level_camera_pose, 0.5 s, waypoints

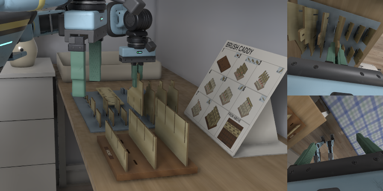R -93 159 733, 0 100 1, -10 1 -99, 110. L -17 309 1407, 0 100 0, -95 0 -30, 3. Base. Camera 1200, 0 24 97, 100 -2 0
R477540433500600501490501401110 L496577602500600500405500470003 B500500500

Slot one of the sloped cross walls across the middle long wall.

L495560579500600501421501439000
